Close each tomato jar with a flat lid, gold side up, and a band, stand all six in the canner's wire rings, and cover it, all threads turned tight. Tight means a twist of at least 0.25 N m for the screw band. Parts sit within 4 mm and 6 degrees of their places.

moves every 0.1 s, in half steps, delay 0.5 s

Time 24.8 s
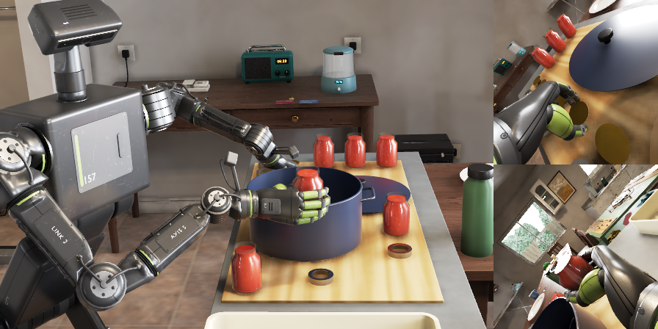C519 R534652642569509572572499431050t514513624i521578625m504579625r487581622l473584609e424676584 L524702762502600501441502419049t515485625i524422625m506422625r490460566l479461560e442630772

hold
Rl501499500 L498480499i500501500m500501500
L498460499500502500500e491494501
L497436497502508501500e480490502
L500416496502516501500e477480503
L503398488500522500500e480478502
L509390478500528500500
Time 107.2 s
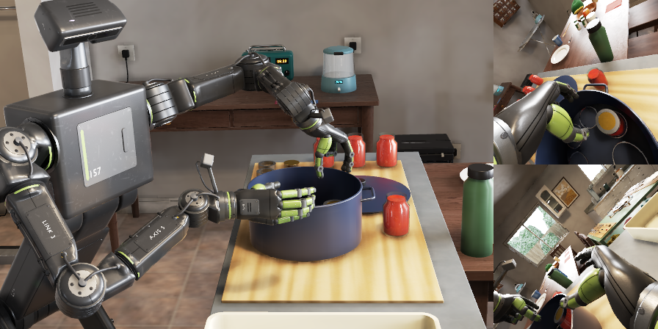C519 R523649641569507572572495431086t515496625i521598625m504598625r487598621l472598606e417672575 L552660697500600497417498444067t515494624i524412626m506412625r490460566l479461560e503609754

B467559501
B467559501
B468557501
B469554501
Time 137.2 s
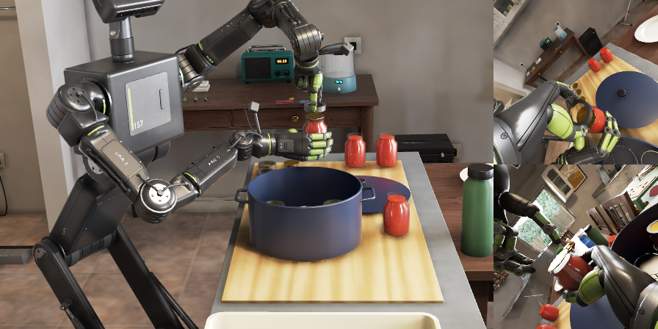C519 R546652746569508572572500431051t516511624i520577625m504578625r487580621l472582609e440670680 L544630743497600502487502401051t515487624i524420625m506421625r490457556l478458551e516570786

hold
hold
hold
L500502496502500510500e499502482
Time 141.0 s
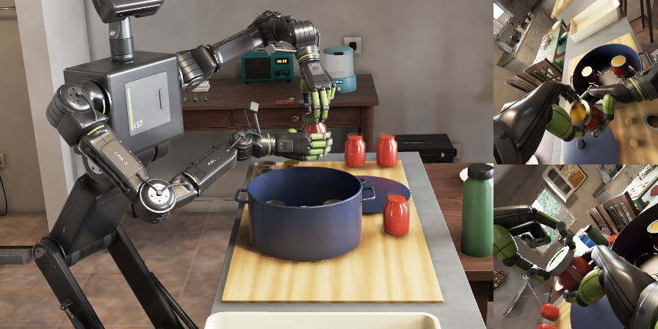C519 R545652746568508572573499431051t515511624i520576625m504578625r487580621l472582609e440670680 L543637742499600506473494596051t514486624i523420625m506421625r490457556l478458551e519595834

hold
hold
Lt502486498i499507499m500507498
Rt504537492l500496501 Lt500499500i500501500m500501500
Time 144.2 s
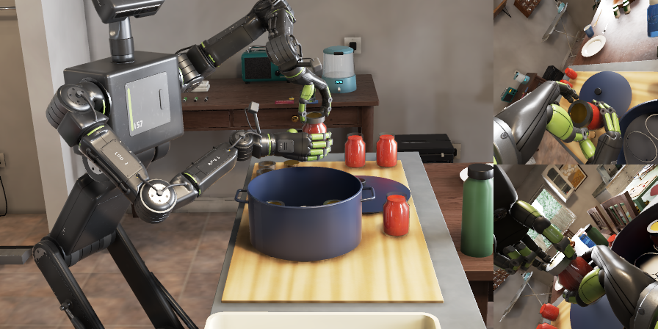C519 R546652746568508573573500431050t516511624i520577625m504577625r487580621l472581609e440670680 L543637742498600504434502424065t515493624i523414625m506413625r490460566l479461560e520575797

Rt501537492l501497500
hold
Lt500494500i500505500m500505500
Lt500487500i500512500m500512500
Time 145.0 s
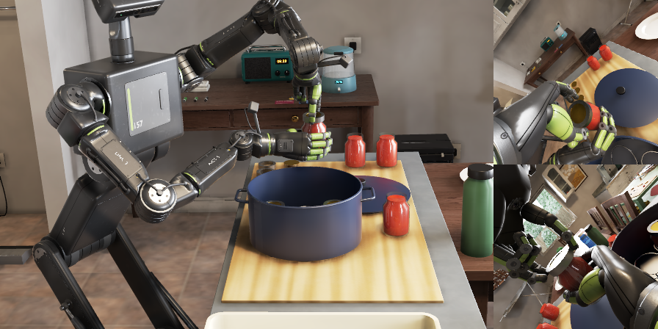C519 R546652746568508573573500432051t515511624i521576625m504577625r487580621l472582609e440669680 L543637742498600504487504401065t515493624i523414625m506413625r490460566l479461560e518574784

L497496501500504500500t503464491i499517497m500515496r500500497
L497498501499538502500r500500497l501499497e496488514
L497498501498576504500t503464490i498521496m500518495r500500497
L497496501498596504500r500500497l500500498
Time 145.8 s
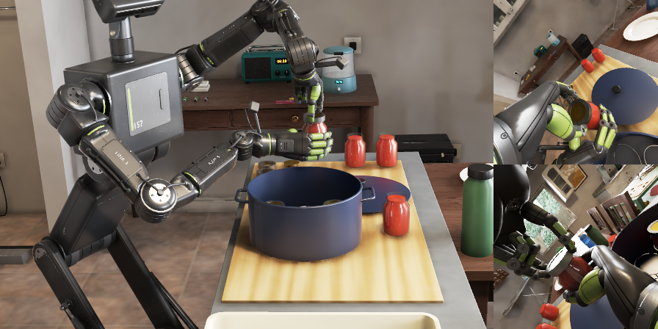C519 R546652746568509572573500431051t515511624i521577625m504577625r487580621l472582609e440669680 L543637742498600504468503405050t515485624i524420625m506421625r490460562l479460556e518573785

L496498498498600506500
L494498498498600506500r499499499l500499499
L494498498498600506500e498550591
L496498500499600506500
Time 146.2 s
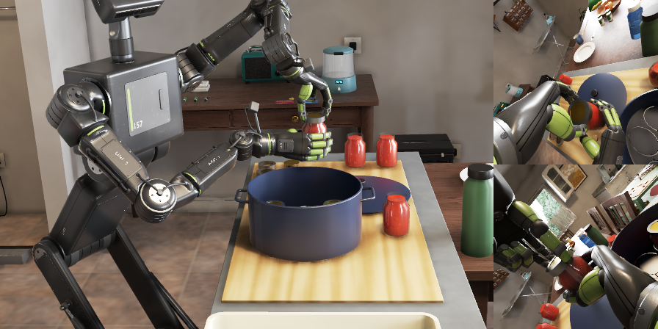C519 R546652746568509572573500431051t515511624i521577625m504577625r487580621l472582609e440669680 L543637742498600505418501443050t515486624i523420625m506421625r490460559l479460553e517572799

L496498498499600506500r500498499
L496500498498596506500
L494498498498592504500
Rt502537493r501494499l500496500 L494498498498592504500
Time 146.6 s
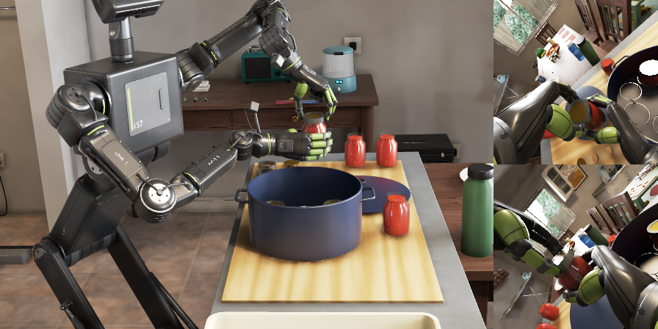C519 R546652746568509572573500431051t515511624i521577625m504577625r487580621l472582609e440669680 L543637742498600505403497523050t515486624i523420625m506421625r490459557l478459552e518578819

L494498498498592504500e518546494
L496498500498588506500
L496498500498580506500
Rt503538492m500489497l500495501 L494496499498574504500
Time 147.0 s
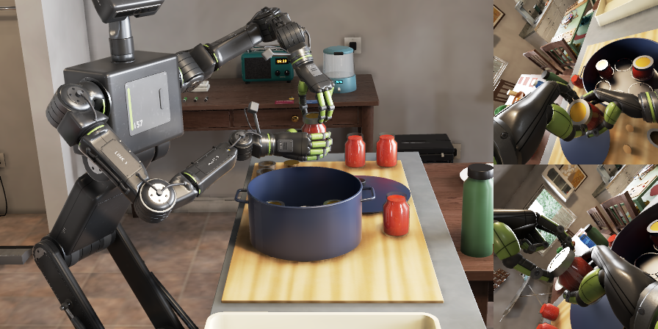C519 R546652746568508572573500431050t515511624i521576625m504577625r487580621l472582609e440669680 L544637742498600505442495582050t515485624i523420625m506421625r490457556l478459551e517590833

L494498499498572504500
L492498499498558504500
L493498501499530502500t494464490i500522496m501515496
Rt503532494i500486498r500495500l501496500 Lt492464490
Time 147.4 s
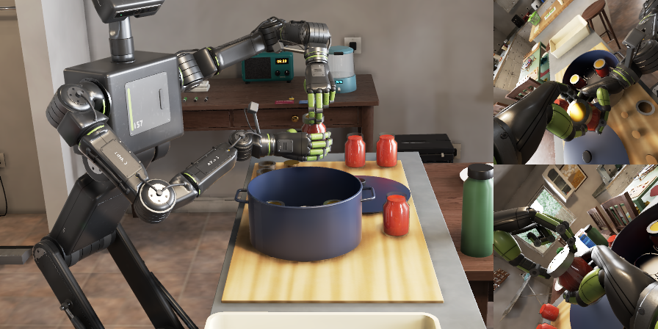C519 R545652746569508572573499431051t515510624i521576625m504577625r487580621l472581609e440670680 L544638742498600505503495600050t516486624i523420625m506421625r490457556l478459551e520598833

Rt503529495i500487498m500494498 Lt491464490
Rt503528495i500488498
Rt501514499i500494499m500497499r500498500l500498500 Lt490464490
Rt499500500i500499500m500500501r500501500l500500501
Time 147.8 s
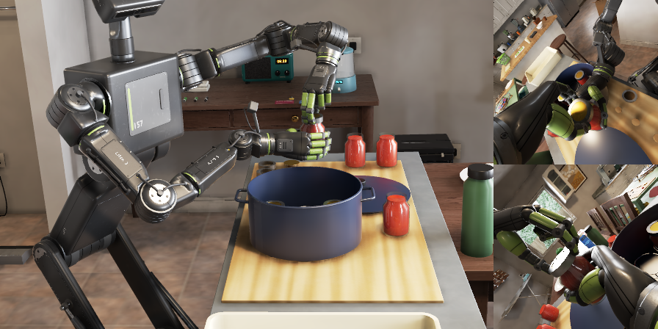C519 R545652746569509572572499431044t515514624i521574625m504573624r488578621l471581609e440670680 L544637741498600504545497589050t523485624i522419625m505423625r490457556l478459551e524600825

Rt500498500i500502500m500502500r500503500l500501500 Lt490464489
Rt500496500i500504500m500505500r500506500l500502500
Rt500491500i500513500m500513500r500511500l499512498 Lt498465490i499521496m500518495
Rt500482500i500521500m500522500r500516500l500516497 Lt505466491
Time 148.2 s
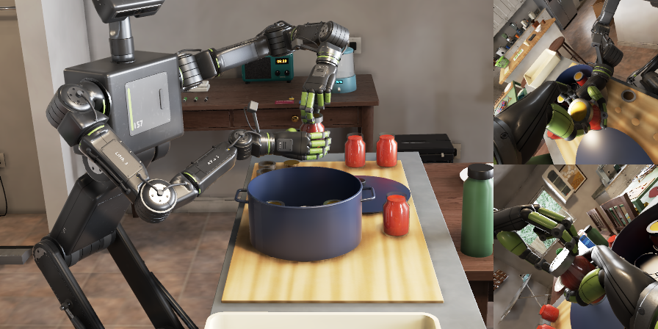C519 R545652747569508571572499430044t515514624i521574625m504573624r488577621l472581609e440670681 L544637741498600504546498589050t521485624i523419625m505422625r490457556l478459551e525600824

Ri500518500m500521500r500514500 Lt509466492i498519497m499520495
Rt500493500m500511500r500509500l501504498 Lt511467492i497518497
Rt500501500i500502500m500502500l501501500
Rm500498501 Lt509467492m499518495
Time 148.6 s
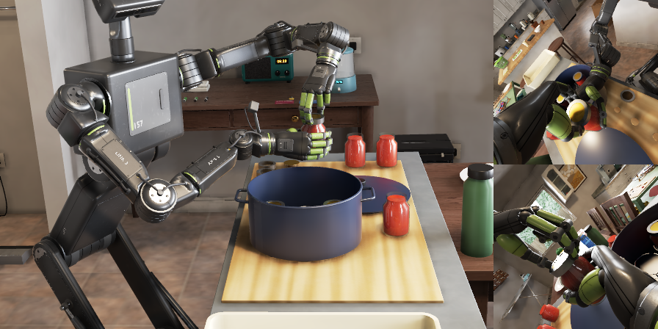C519 R546652746569508572572500431053t515510624i521578625m504578624r488581621l472583609e440670680 L543638742498600504547497588049t507484623i525420625m507419625r490457556l478459551e525600824

R486496487r500501500
R468494467
R449492441500502500500e460504446 Lt506465491
R432490419500506500500e443502430
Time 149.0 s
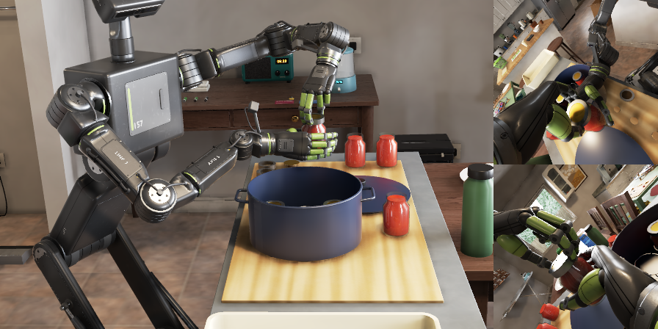C519 R546652746568509573573500431089t515494624i521598625m504599624r488596621l472598606e440669680 L543638742498600504547497588050t508485624i525421626m507420626r490457556l478459551e525600824

R425490405500508500500e429502426 L487494490501502498500
R424490403501510498500e421500431 L472494473501506498500e503488482
R427492401501512498500e416496438 L458494456500512500500e508486466
R428492398500514500500e412492441 L446492442498518499500t504464490i497520496e511488455
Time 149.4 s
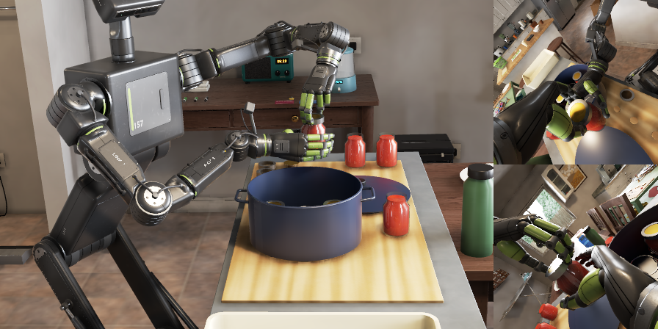C519 R542651741568509572573500431086t515496624i521598625m504597625r488598621l472598606e438670677 L543638742498600504547497588050t513486624i524420626m506421625r490457556l478459551e525600824

R429494396500516500500e408486446 L439492435498522499500e513490445
R429492396500516500500e405480449 L438492432499522502500e511488437
R430492399501514498500e402474454 L438492432499522502500e509488432
R435494403499512497500e401472462 L439496435498524499500e506492429
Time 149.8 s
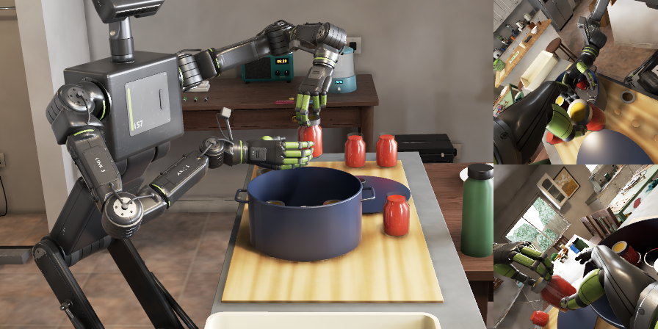C519 R527650721573509568568500426086t515496624i521598625m504597625r488598621l472598606e423670661 L540638738499600505550496587050t514486624i524420626m506421625r490457556l478459551e525599822

R444500417498510499500e411484484 L442506438498524499500e506500431
R460514442500506500500e430500501 L446526442497524501500e505510432
R477518468500504500500 L460550457497522501500e505524448
L478572480499520502500e507536464
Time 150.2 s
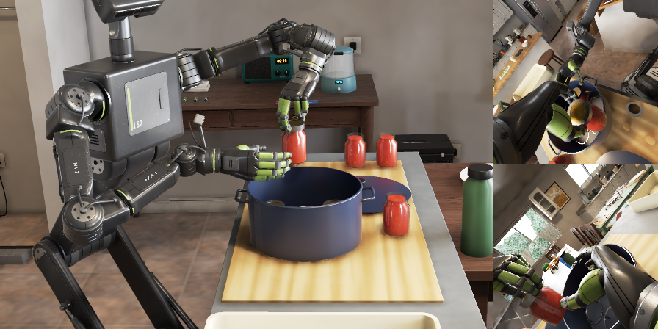C519 R512649698581509559559500419086t515496624i521598625m504597625r488598621l472598606e403667649 L528637724499600504563497578050t514486624i523420626m506421625r490457556l478459551e527597811

L492580494500516500500e507540479
R500498504 L497582501498510499500t505463490e506540492
L497572503498506499500e504534495
L498556504
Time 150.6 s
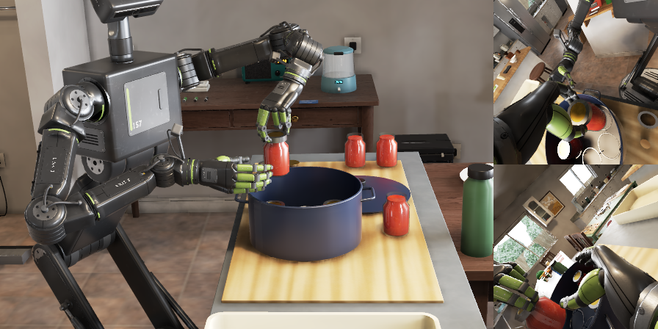C519 R503650683584509554554500416086t515496624i521598625m504597625r488598621l472598606e384664644 L517640711500600503575498567050t514486624i523420626m506421625r490457556l478459551e529596797

L497532501
L499512502
L499498502
R499498502
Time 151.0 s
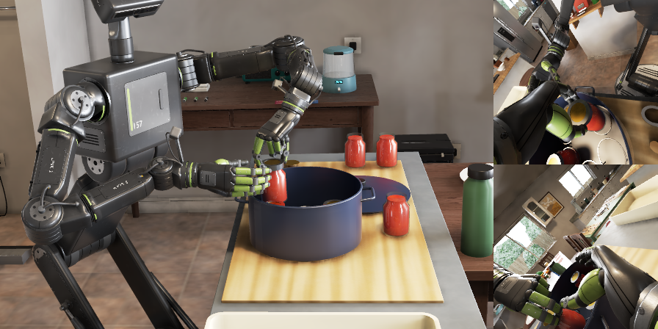C519 R502651681584509553553500415086t515496624i521598625m504597625r488598621l472598606e382664645 L515660708500600503582498557050t514486624i523420626m506421625r490457556l478459551e530605791

hold
hold
hold
hold
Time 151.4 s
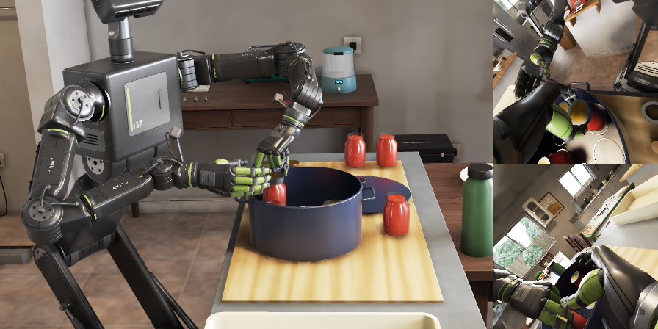C519 R502651681584509553553500415086t515496624i521598625m504597625r488598621l472598606e382664645 L515667708500600503583498556050t515486624i523420626m506421625r490457556l478459551e531609791

R501498503 L498494504
L498492504
hold
hold
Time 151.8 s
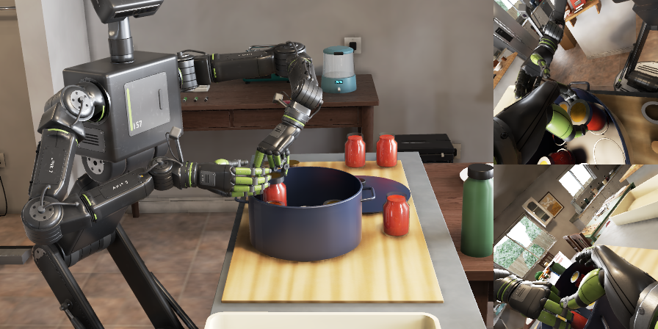C519 R502651681584509553553500415086t515496624i521598625m504597625r488598621l472598606e382664645 L515666708501600503582498557050t515486624i523420626m506421625r490457556l478459551e531609791

hold
hold
hold
hold
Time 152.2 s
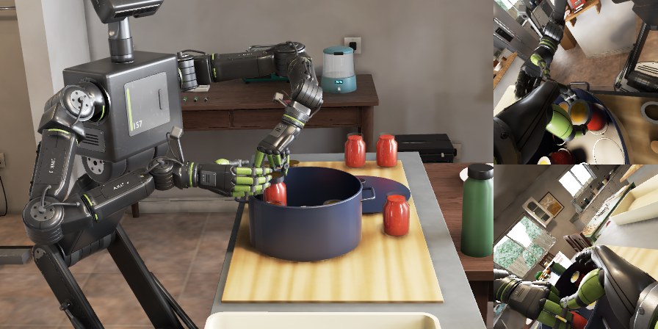C519 R502651681584509553553500415086t515496624i521598625m504597625r488598621l472598606e382664645 L515666708501600503582498557050t515486624i523420626m506421625r490457556l478459551e531609791

L504508502499500502500
L508522501
L506528501501500503500
L502528501
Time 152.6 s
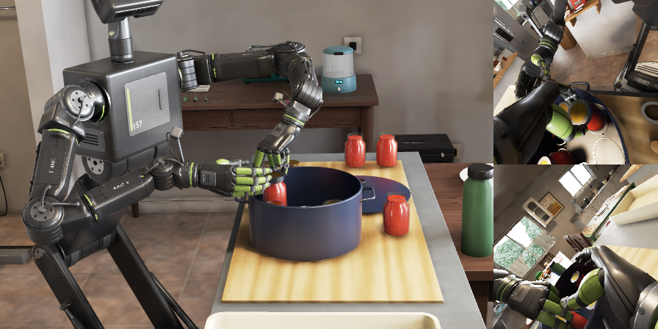C519 R502651681584509553553500415086t515496624i521598625m504597625r488598621l472598606e382664645 L515666708501600503582498557050t515486624i523420626m506421625r490457556l478459551e531609791

L497530501t503463490
L497530503
L498522504e500508496
L499516502e499500497
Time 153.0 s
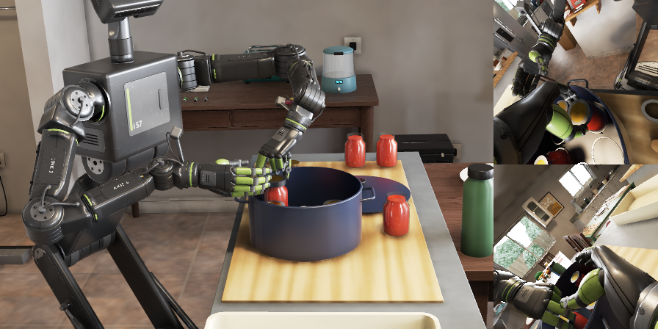C519 R502651681584509553553500415086t515496624i521598625m504597625r488598621l472598606e382664645 L516669708500600503582499557050t515486624i523420626m506421625r490457556l478459551e531611791

Le500500496
hold
hold
hold
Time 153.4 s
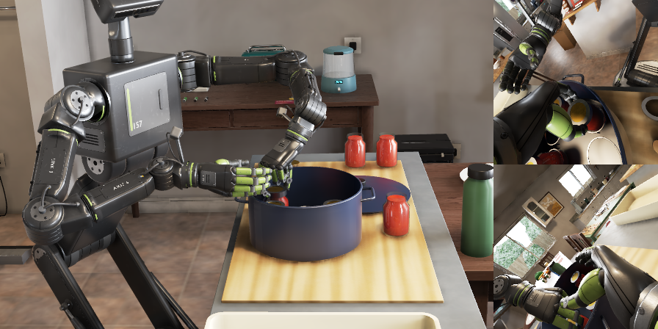C519 R502651681584509553553500415086t515496624i521598625m504597625r488598621l472598606e382664645 L516677708499600503582499557050t515486624i523420626m506421625r490457556l478459551e531615790

Lt501481497i499510499m500508499
Lt500501500i500501500m500501500
Lt500502500i500498500m500498500
Lt500503500i500496500m500496500
Lt500509500i500490500m500490500r500501502l500501502
Lm500491500r500500504l500501504
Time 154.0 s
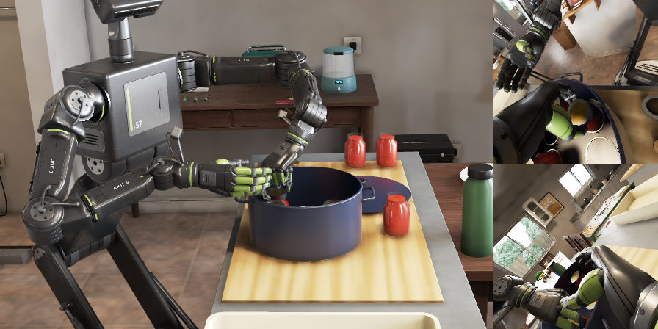C519 R502651681584509553553500415086t515496624i521598625m504597625r488598621l472598606e382664645 L516678708499600503582499557051t515486624i523420626m506421625r490457556l478459551e531615790

Lt500504500i500498500m501496500r500501504l500501503
Lt500499500r500503504l501501505
L501484503r500503504
L506458501t500498500r500501505l501501504
L525434498498490499500t500498500m500501500
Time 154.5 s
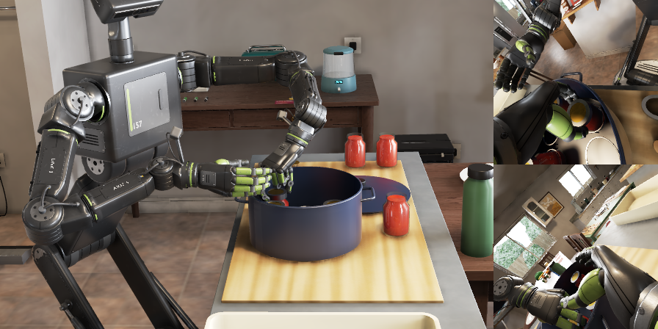C519 R502651681584509553553500415086t515496624i521598625m504597625r488598621l472598606e382664645 L516678708499600503582499557061t515491624i523415626m506416625r490457556l478459552e531615790

L553420492498470499500t500491500i500503500m500505500r500499501l501500500
L583428490498450499500t500497500i500501500m500502500r500500501l500500501e498464519
L603446487498436499500t500491500i500504500m500505500r500500499l500500499e498466514
L613468485499430497500t500504500i500499500m500498500r500500501l500500501e498478510
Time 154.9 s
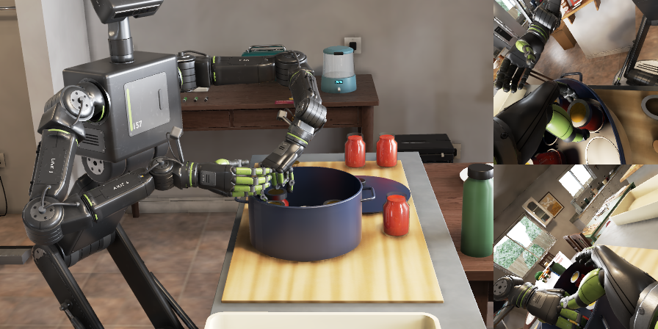C519 R502651681584509553553500415086t515496624i521598625m504597625r488598621l472598606e382664645 L516677708499600503582499557068t515495624i523413626m507412625r490460562l479461557e531615790

L618482483499424497500t500504500e498486506
L620492484497420497500e499484493
L620498484497418497500e498486484
L619500481499420497500e494486467
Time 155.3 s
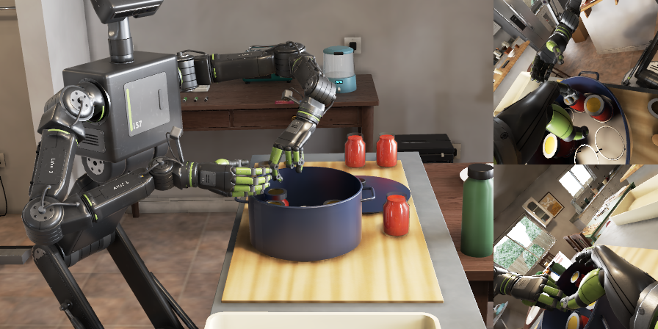C519 R502651681584509553553500415086t515496624i521598625m504597625r488598621l472598606e382664645 L527663707499600502569499572060t515489625i523414626m507415625r490460565l479461559e531608793

L619502481499422497500
L614516481500426496500
L605536484500434496500
L579548488499446497500
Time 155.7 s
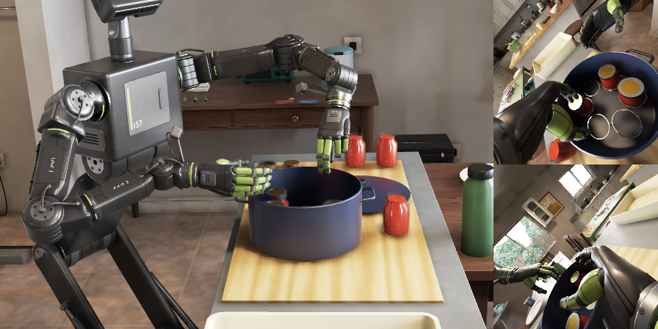C519 R502651681584509553553500415086t515496624i521598625m504597625r488598621l472598606e382664645 L549658704498600501528500596063t515491625i523414626m507414625r490460566l479461560e530604794

L544554493499460497500
L519542497500476496500
L503520499
hold
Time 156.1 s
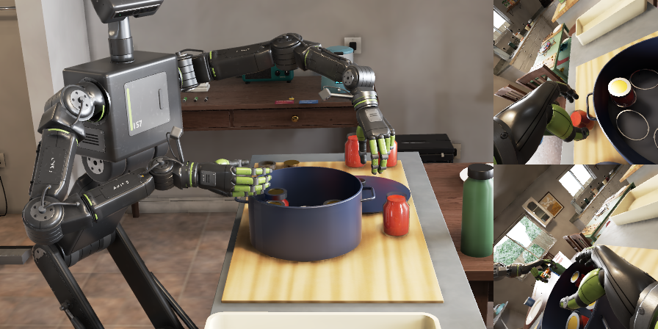C519 R502651681584509553553500415086t515496624i521598625m504597625r488598621l472598606e382664645 L579660700499600499463500593064t515492625i523414626m507413625r490460566l479461560e529603785

hold
hold
hold
hold
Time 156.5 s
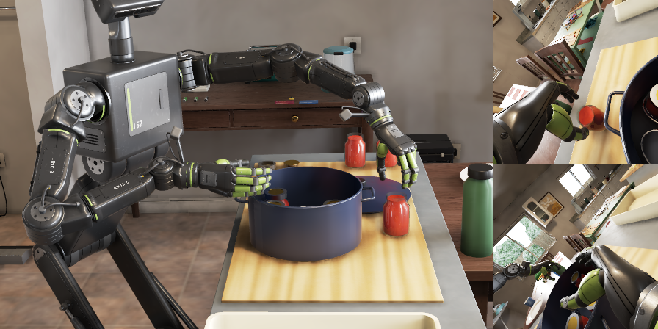C519 R503651681584509553553500415086t515496624i521598625m504597625r488598621l472598606e382664645 L591670698501600499437501578064t515492625i523414626m507413625r490460566l479461560e528608775

L497498503
L497502503
hold
hold
hold
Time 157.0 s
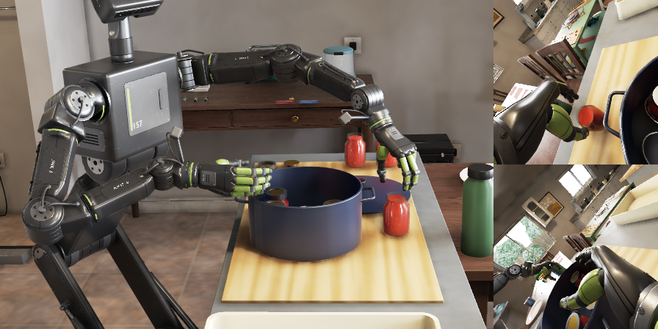C519 R502651681584509553553500415086t515496624i521598625m504597625r488598621l472598606e382664645 L591670698502600499437502577064t515492625i523414626m507413625r490460566l479461560e528608775

L501512503499500502500
L504528502e496522483
L504538502
L504536502
L501528503
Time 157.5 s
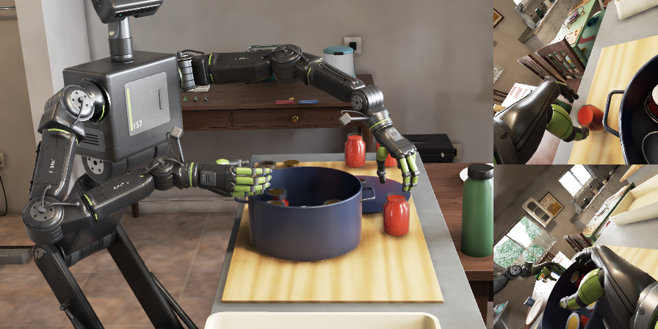C519 R502651681584509553553500415086t515496624i521598625m504597625r488598621l472598606e382664645 L591671698502600499437502577064t515492625i523414626m507413625r490460566l479461560e528609775

L499516502
L497506501
hold
hold
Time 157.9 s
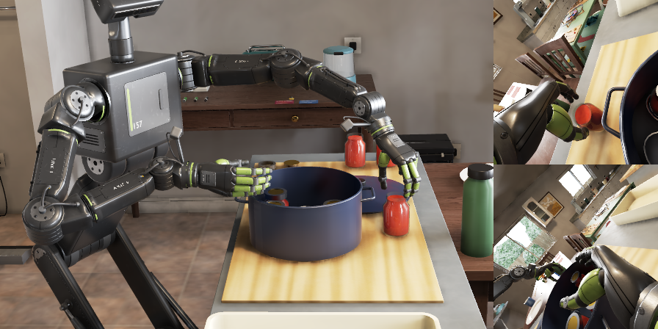C519 R502651681584509553553500415086t515496624i521598625m504597625r488598621l472598606e382664645 L592676698501600499437501577064t515492625i523414626m507413625r490460566l479461560e527612773

Lt500495500i500505500m500506500
Lt500489500i500511500m500512500
Lt500489500i500511500m500512500
Lt500500499i500500499m500501500
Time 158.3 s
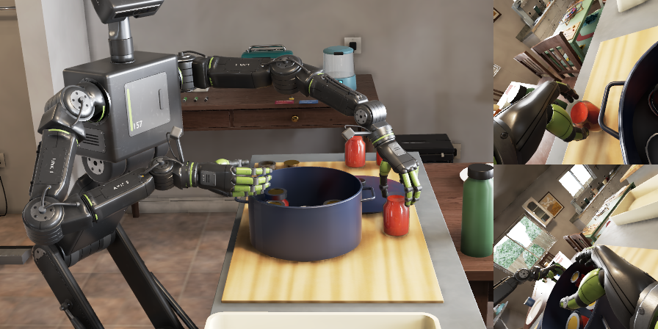C519 R502651681584509553553500415086t515496624i521598625m504597625r488598621l472598606e382664645 L592681698501600499437501577064t515492625i523414626m507413625r490460566l479461560e527615772

Lt500496499i500499499m500500499r500500499l500500499
Lt501488498i500503499m500503498r500500497l500500497
Lt501483498i500507500m499507498l501500497
Lr500500497
